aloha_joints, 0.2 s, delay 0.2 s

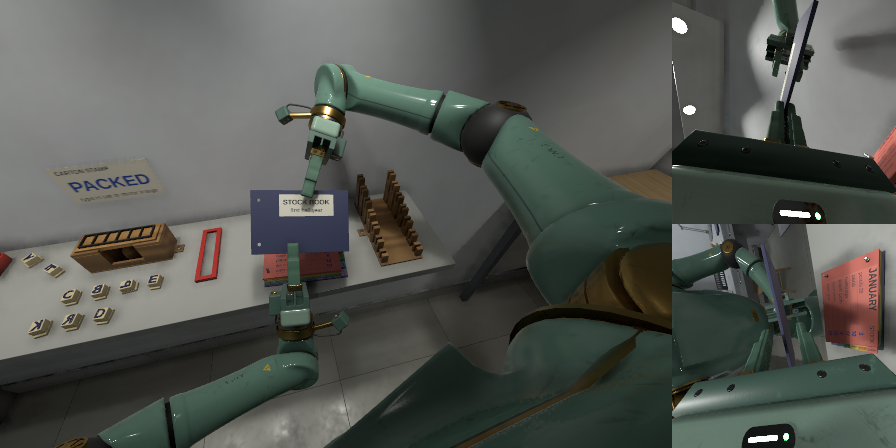R joints 91 45 -80 74 -87 123 -68, 472 -204 219, -47 62 -63, 66 -23 -72, 34. L joints 51 -2 -105 74 54 102 -5, 419 -138 150, 62 -37 69, 66 -23 -72, 3. Torso joints 337. Base. Head -33 46. Camera 134 -45 514, 58 -38 -72, -55 -83 0
[0.885, -0.040, -1.840, 1.290, 0.935, 1.784, -0.082, 0.03, 1.580, 0.793, -1.399, 1.298, -1.526, 2.149, -1.187, 0.31, 0.337, 0.000, 0.000, 0.000, -0.584, 0.799]

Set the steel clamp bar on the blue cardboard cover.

[0.867, -0.005, -1.837, 1.369, 1.035, 1.731, -0.112, 0.00, 1.664, 0.728, -1.470, 1.174, -1.637, 2.192, -1.297, 0.31, 0.337, 0.000, 0.000, 0.000, -0.583, 0.799]
